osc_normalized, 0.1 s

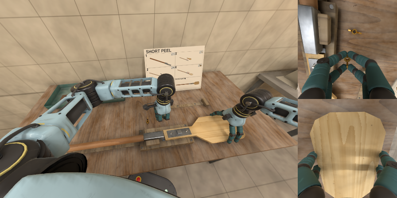R 470 -280 861, 0 0 -100, -91 -42 0, 112, tips 18 -74 125, 19 77 124, -19 78 123, -19 -75 125. L 414 46 891, 0 0 -100, 85 53 0, 0, tips 19 7 131, 19 -8 131, -19 -8 130, -19 8 131. Base. Head 17 49. Camera 128 23 1357, 63 20 -75, 30 -96 0

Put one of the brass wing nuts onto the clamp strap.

[0.000, 0.000, 0.000, 0.000, 0.000, 0.000, -1.00, 0.000, 0.000, 0.000, 0.000, 0.000, 0.000, 0.000, 0.000, 0.000, 0.000, 0.000, 0.000, -0.041, -0.089, 0.023, 0.000, -0.002, 0.184, 1.00, 0.000, 0.000, 0.000, 0.000, 0.000, 0.000, 0.000, 0.000, 0.000, 0.000, 0.000, 0.000, 0.000, 0.000, 0.000, 0.000, 0.000]
